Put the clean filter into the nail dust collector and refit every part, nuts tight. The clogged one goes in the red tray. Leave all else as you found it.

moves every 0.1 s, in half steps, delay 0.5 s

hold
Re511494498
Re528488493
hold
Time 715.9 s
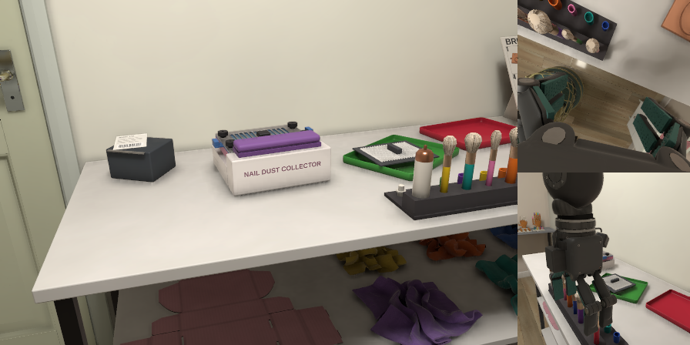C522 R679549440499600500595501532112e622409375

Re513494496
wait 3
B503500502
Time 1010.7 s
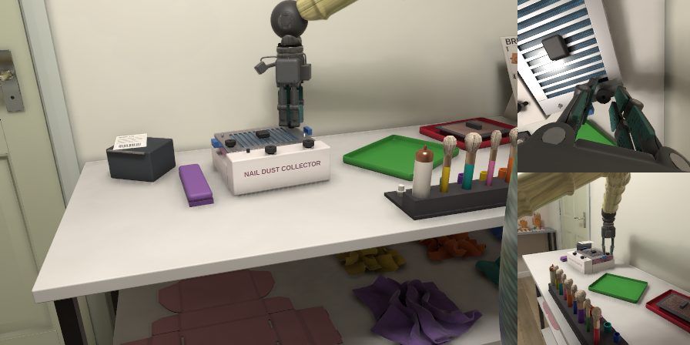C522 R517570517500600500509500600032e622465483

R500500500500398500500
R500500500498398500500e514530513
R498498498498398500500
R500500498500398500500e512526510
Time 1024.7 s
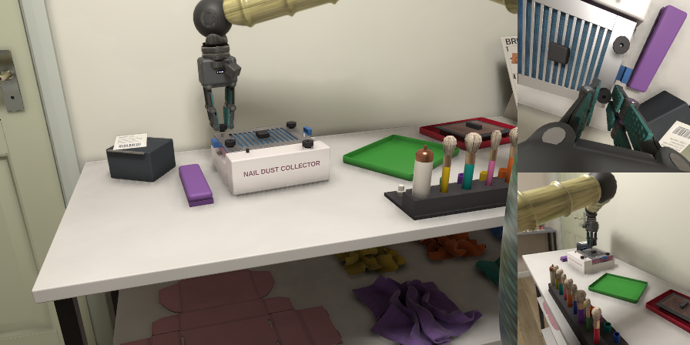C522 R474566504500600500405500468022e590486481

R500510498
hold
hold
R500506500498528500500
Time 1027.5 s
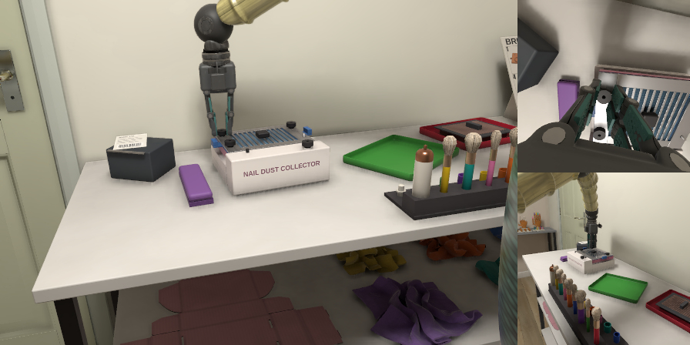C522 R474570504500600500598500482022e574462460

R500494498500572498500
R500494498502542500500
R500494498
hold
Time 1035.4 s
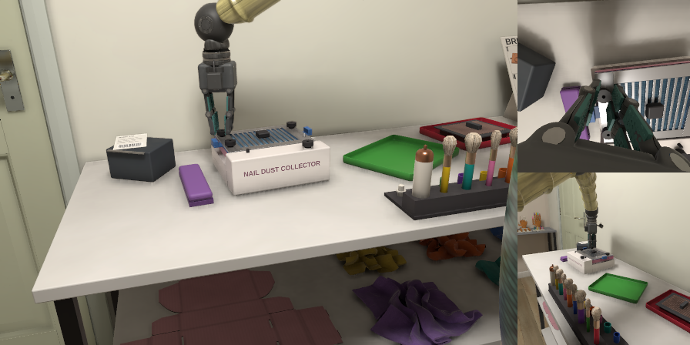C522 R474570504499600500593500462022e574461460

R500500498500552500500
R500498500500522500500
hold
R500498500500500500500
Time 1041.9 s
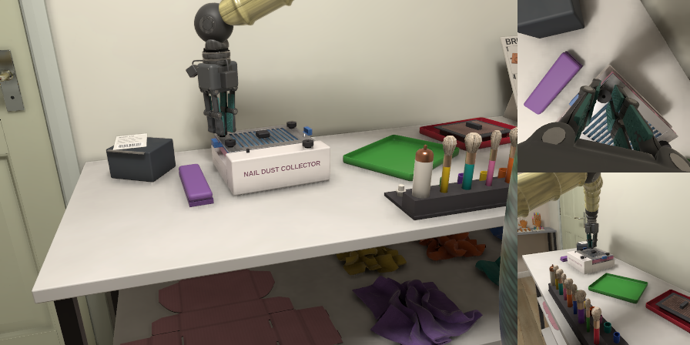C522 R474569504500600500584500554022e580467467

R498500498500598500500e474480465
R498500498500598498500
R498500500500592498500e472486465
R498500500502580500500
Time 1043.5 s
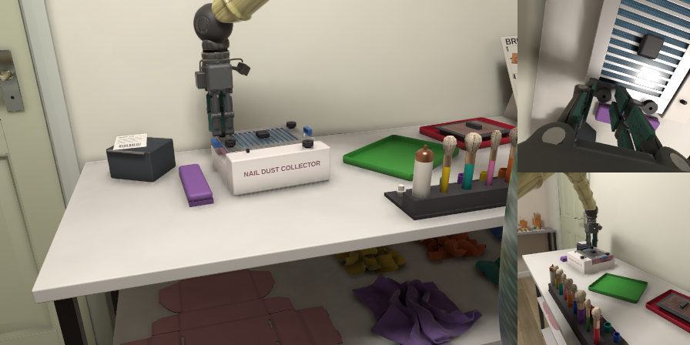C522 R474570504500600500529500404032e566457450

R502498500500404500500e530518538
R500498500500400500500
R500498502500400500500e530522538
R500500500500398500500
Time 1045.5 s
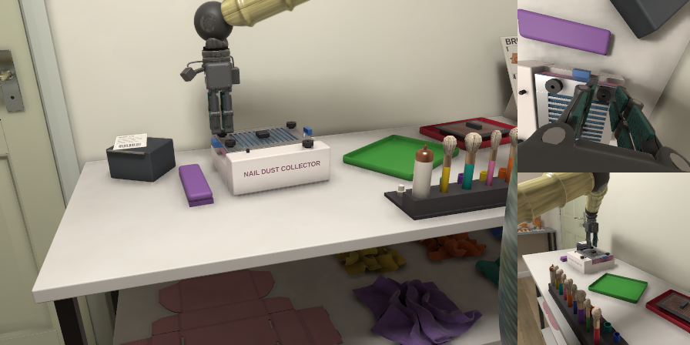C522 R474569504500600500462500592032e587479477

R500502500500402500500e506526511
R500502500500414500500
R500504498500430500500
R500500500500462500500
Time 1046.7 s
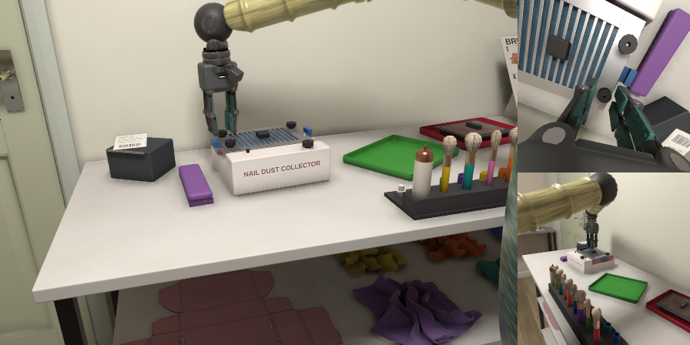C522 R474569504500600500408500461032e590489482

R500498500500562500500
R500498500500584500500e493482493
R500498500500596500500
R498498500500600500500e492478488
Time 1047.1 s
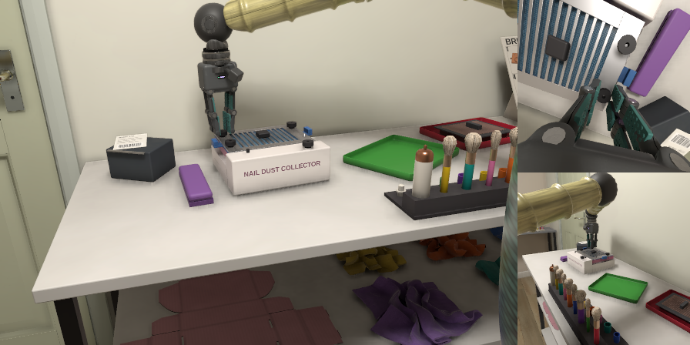C522 R474569504500600500408500462021e590489482

R500498500500602498500
R500498500500602498500e490476486
R500498500500602498500
R500498500500602498500e487474483
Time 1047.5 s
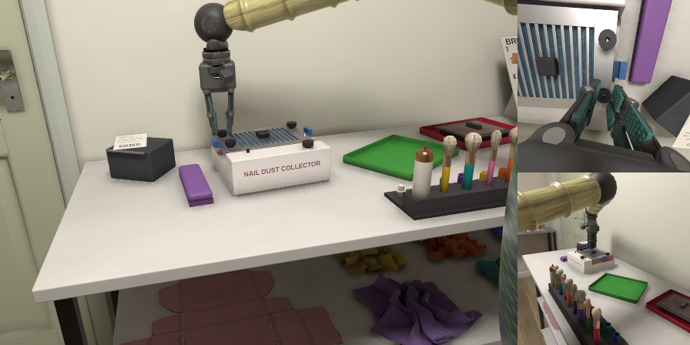C522 R474569504500600500401500512021e589485481

R500498498500602498500
R500498498500602498500e485474481
R500498498500602498500
R500498498500600498500e483476479
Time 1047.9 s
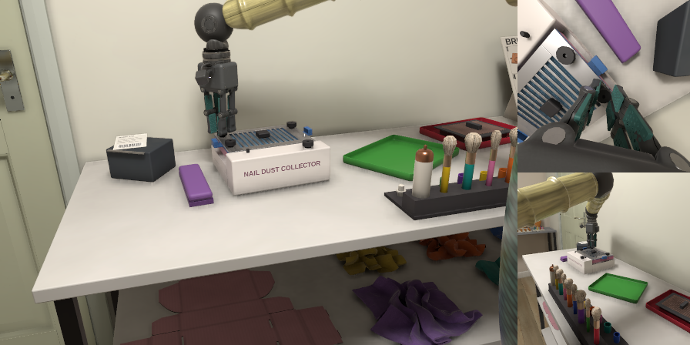C522 R474569504500600500445500584021e587480478

R500498498500600498500
R500498498500602500500
R500498498500602500500e480474476
R500498498500602498500
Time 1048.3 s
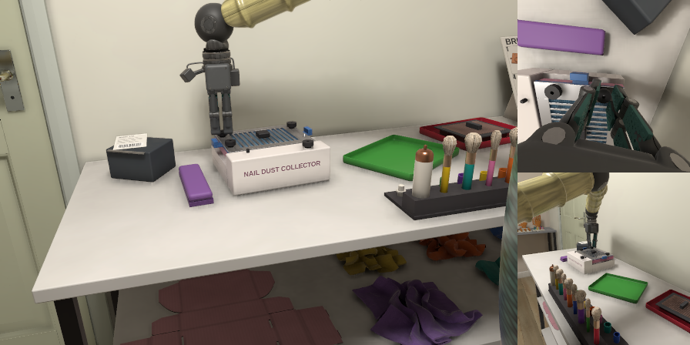C522 R474569504500600500511500599021e584474474

R500498498500602498500
R498498498500602500500e477476471
R498498498500602500500
R500498500500602500500
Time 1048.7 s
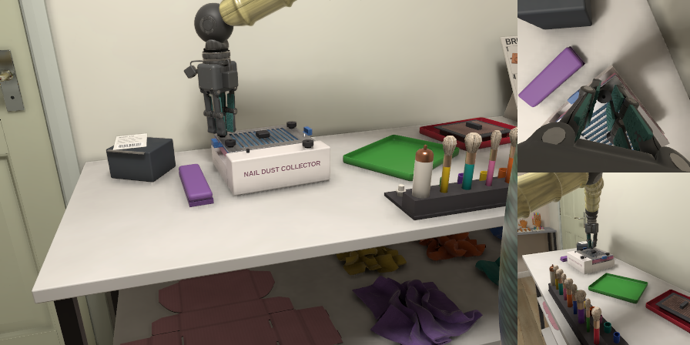C522 R474570504499600500577500564021e581468469

R500498500500600498500e472478465
R498498500500592498500
R498498500500584500500
R498498500502580500500e477486469
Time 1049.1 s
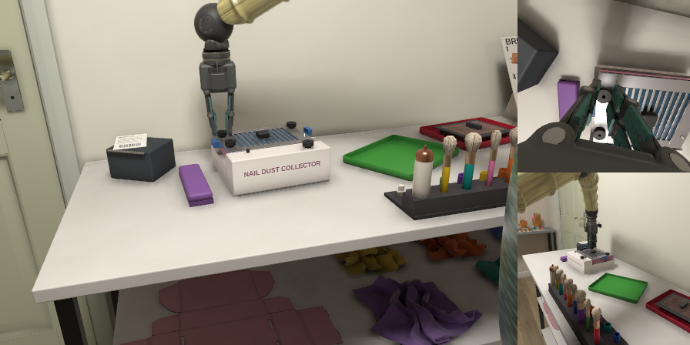C522 R474570504500600500600500491021e576463462

R498498500502568500500
R498498498500540500500
R500498498500516500500
hold
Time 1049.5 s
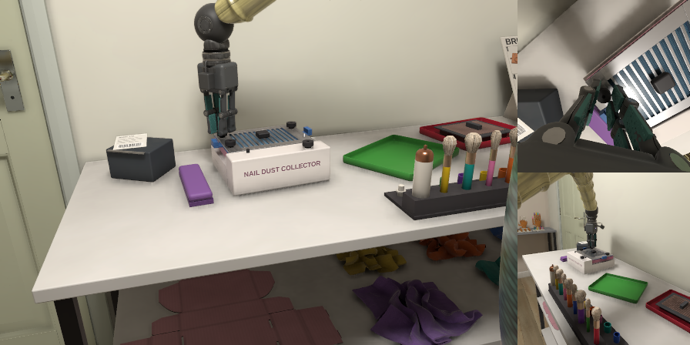C522 R474570504500600499564500423021e570458455

hold
R500498500500524500500
R500498500500548500500
R500498500500560500500e481494478
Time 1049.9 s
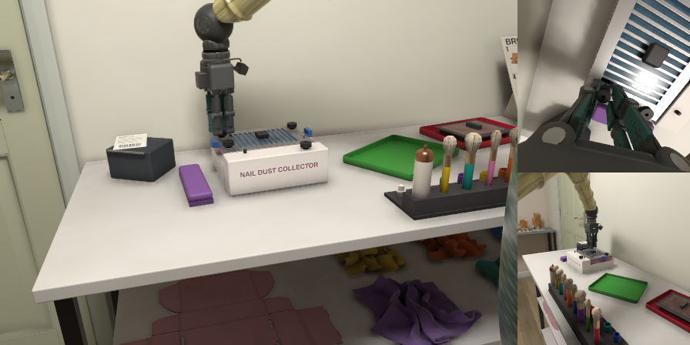C522 R474570503500600500536500407021e567457451

R500498500500562500500
R500498498500560500500
R500498498500556500500
R500498498500536500500
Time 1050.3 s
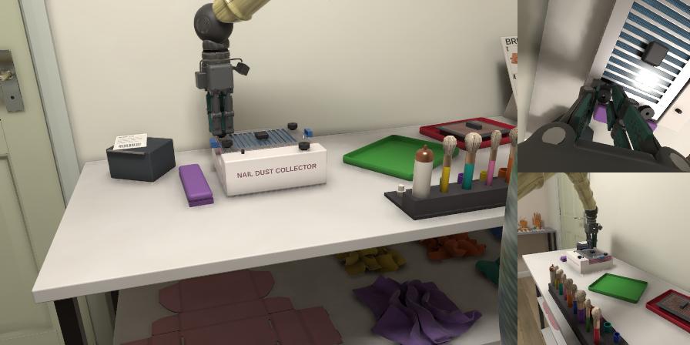C522 R474570503500600500525500403022e565456449

hold
hold
hold
hold
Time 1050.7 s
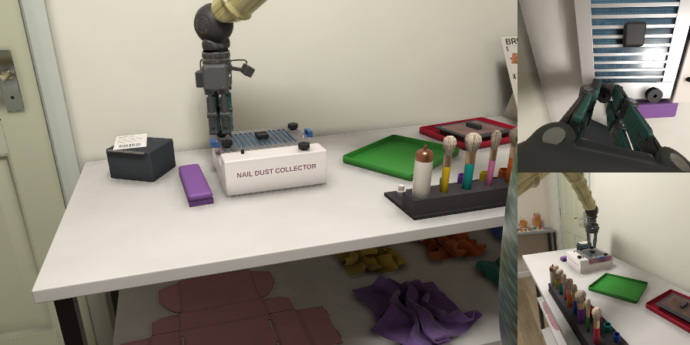C522 R474570504500600500482500402021e561455444

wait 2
R500496500
hold
R500496500500502500500
hold
R500496500500502500511
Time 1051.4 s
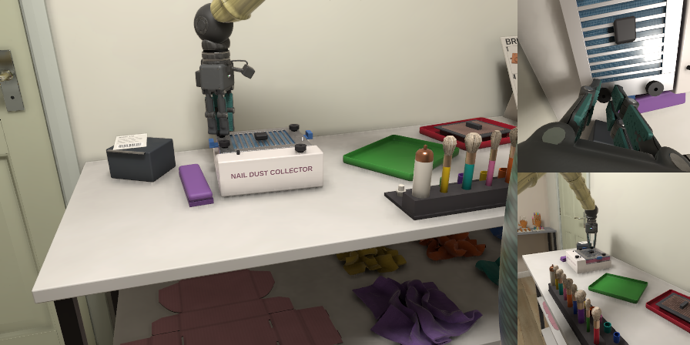C522 R474570503500600500471500404021e561455443

hold
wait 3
R500488498
R502476498500498500500e510488500
R511468494500488500500e520478502
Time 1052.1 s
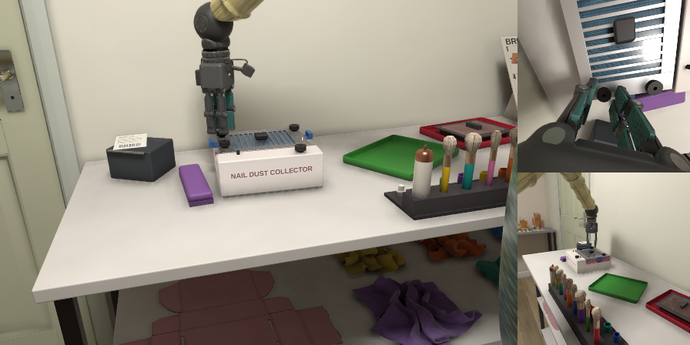C522 R474569503500600500471500404032e561454443

R522470490500474500508e530470503
R538480478500450500500e545462510
R558492470500428498500e564458519
R569498464500416498500e575458525
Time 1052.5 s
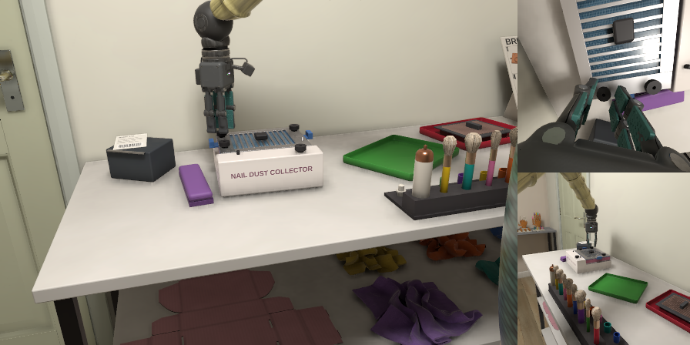C522 R475566503500600500472500404032e562453443

R572500460500410500500e582462529
R572500458498408500500e585468534
R572498460498408498500e587476536
R572500460498410498500e587482536
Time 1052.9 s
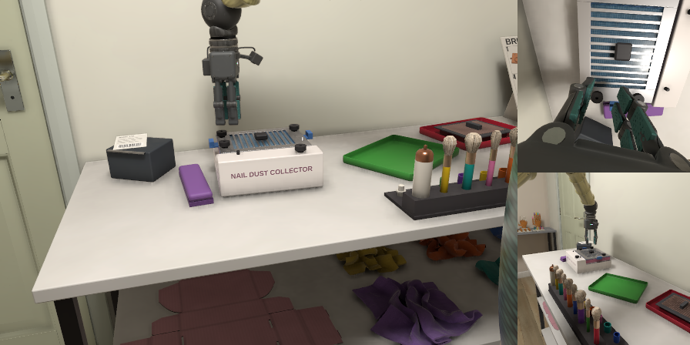C522 R483563499500600500507500400040e572445445

R572500460498410500500e589488536
R574500460498408500500e591494537
R574500460498410498500e589500536
R567502463498416498500e580506532
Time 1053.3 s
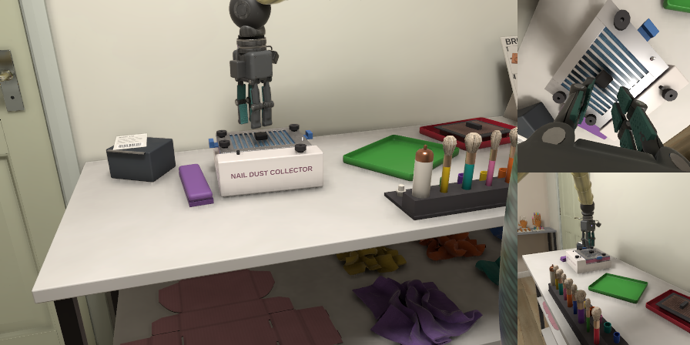C522 R499563490500600501570501428040e590437451

R556504469498428498500e568508528
R536510480500454500500e541510522
R516516491500478500500
R505512495498492498500
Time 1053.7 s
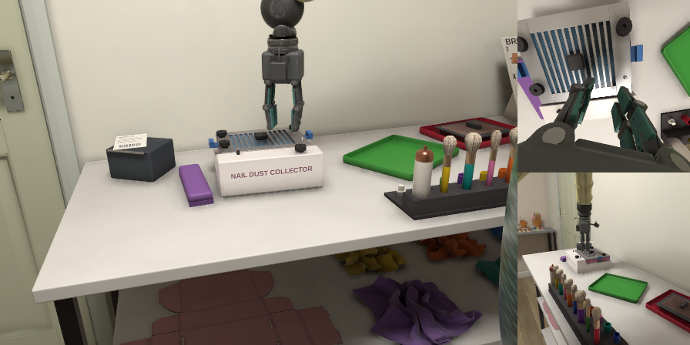C522 R517563480500600501600500498040e610435459

hold
hold
hold
R500500500500500500500
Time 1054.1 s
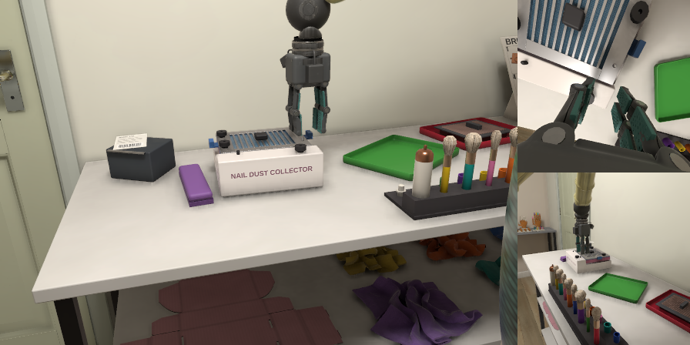C522 R524565477499600501596501528040e620437463

hold
R500500500
hold
hold
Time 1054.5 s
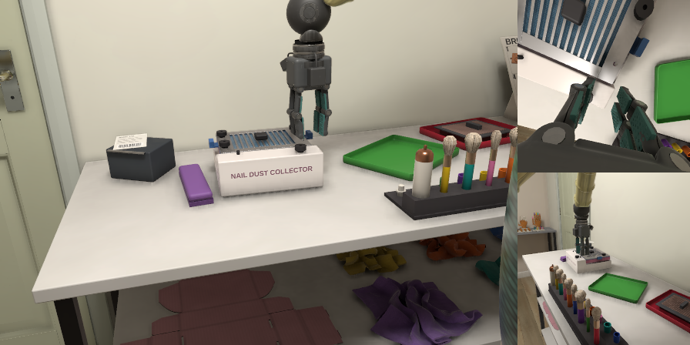C522 R524565476500600500596500529040e620437463

hold
R500500500
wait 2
R494500491500504500500
R487500483500508500500
R482500474500512500500
R481500470500514500500
R483500473500514500500
R485500479500510500500
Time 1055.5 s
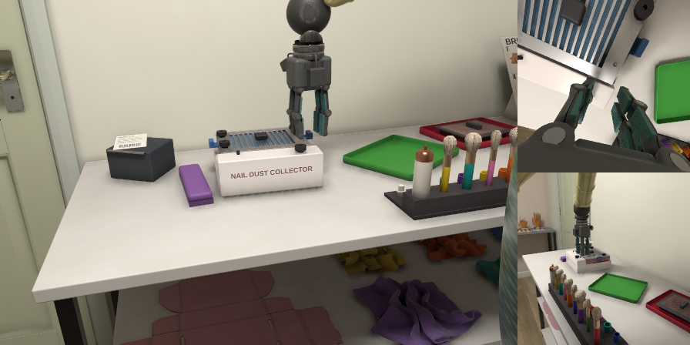C522 R523565476500600500596500528040e619437463

Re494500497
R498500498500502500500
hold
hold
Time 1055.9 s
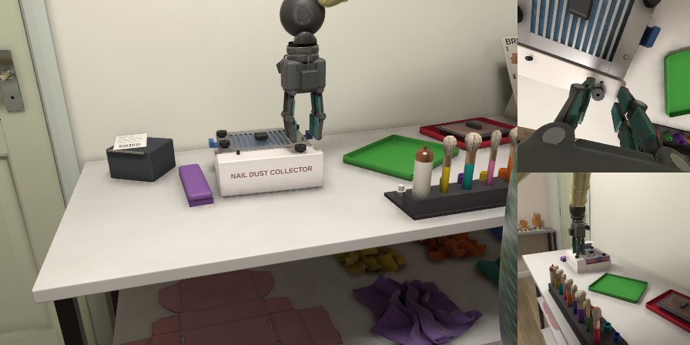C522 R519566469500600500599500517040e613434459

hold
R500508500500500500490
R502518500
R500522500
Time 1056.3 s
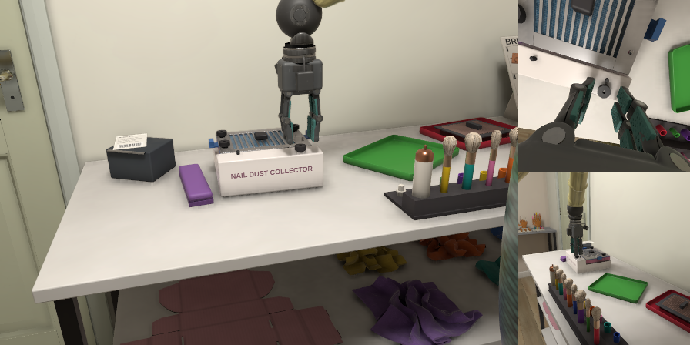C522 R519566469500600500599500516040e612434458

R500520500
R500512500
hold
hold
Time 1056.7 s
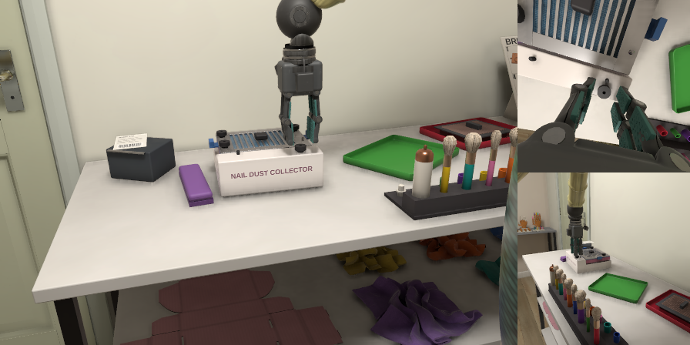C522 R519568469500600500599500516030e611435459

R500498500500500500488
hold
hold
hold
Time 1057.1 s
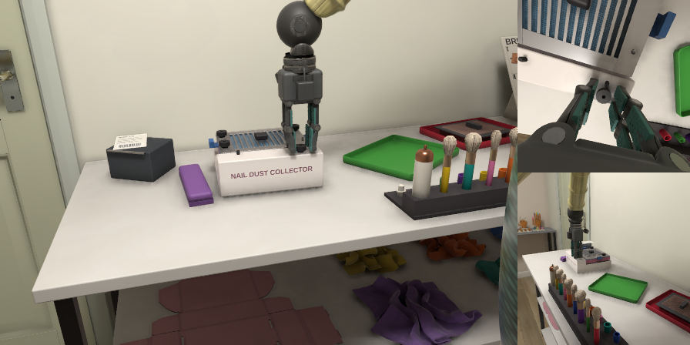C522 R519570469500600500599500516030e610436459

hold
hold
R498488498e510498502
R498476500500496500500
R501470504500480500500
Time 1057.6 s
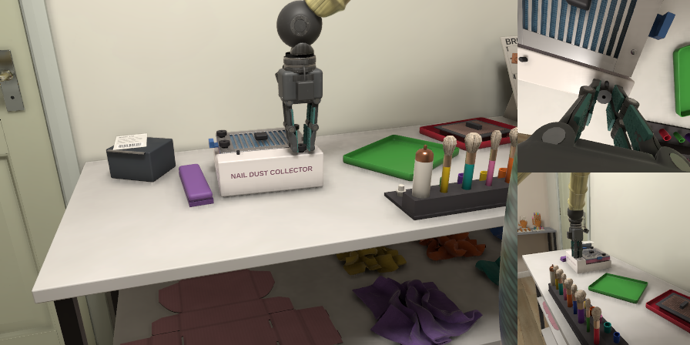C522 R519570469500600500599500516022e610436459

R503472509500458500500
R502482513500434500500e538528537
R501494514500416500500e540544550
R501500516498408500500e538550549
R501500516500406500500e533550544
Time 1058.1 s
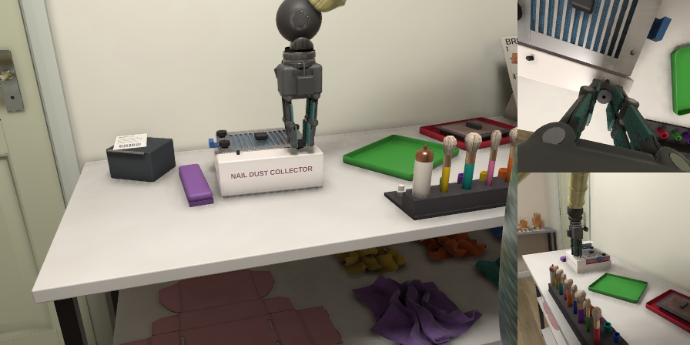C522 R519566469500600500598500522022e613435460

R501500516500406500500e531546540
R503500517500406500500e528546537
R503502517500406500500e526546535
R503502517500406500500e523544531
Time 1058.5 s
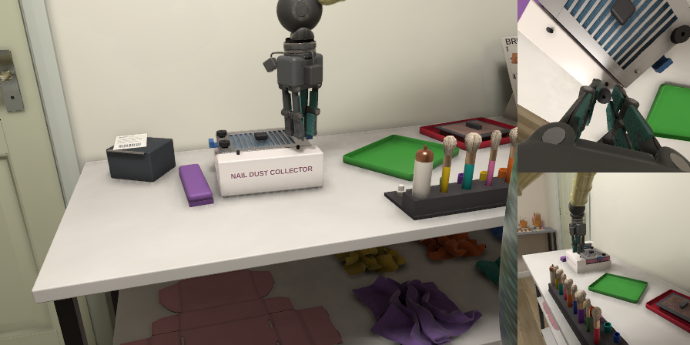C522 R519564472500600500568500573022e621444469

R501500514500406500500e521542528
R501500514500406500500e520542526
R501500516500406500500e518540524
R501500516500406500500e517538521
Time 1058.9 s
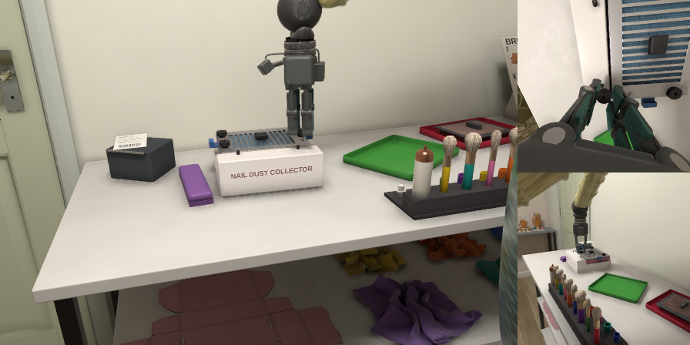C522 R520564476500600500503500600022e628454477

R501500516500406500500e515536519
R503500517500406500500e515536517
R503500517498406500500e513534517
R501502516500406500500e513536517
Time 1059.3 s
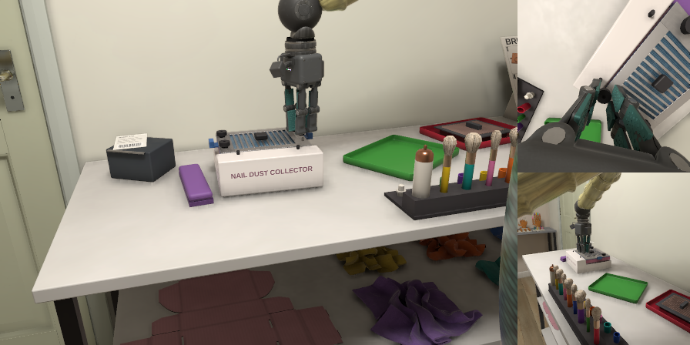C522 R520564480500600500436500577022e632463483

R501502516500406500500
R501502514500406500500
R501502514500406502500e512530512
R501508514500410502500e512536514
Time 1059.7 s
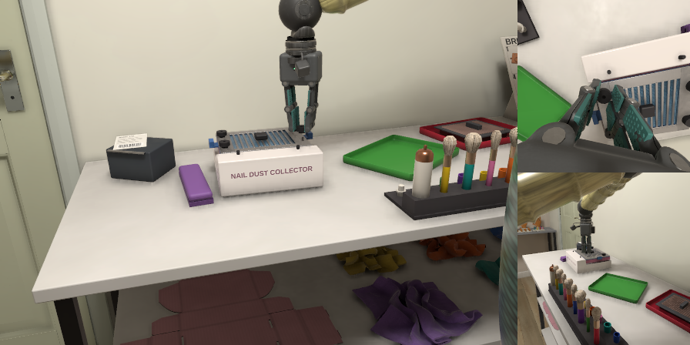C522 R521563485500600500400500507022e635471487

R503514515500434500500e506528509
R501516508500460500500e501520506
R498510500500480500500
R500504498
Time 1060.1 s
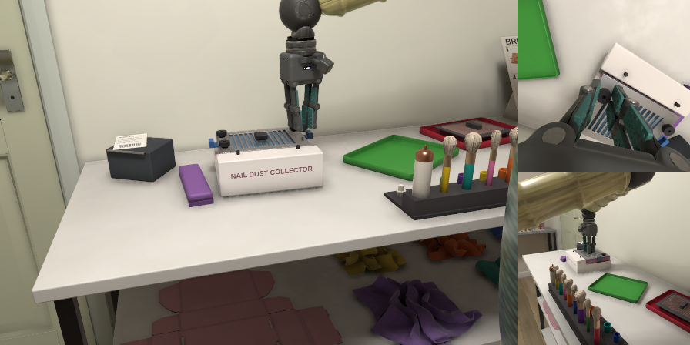C522 R521564487500600500415500447022e638478490

hold
R500500500
hold
hold
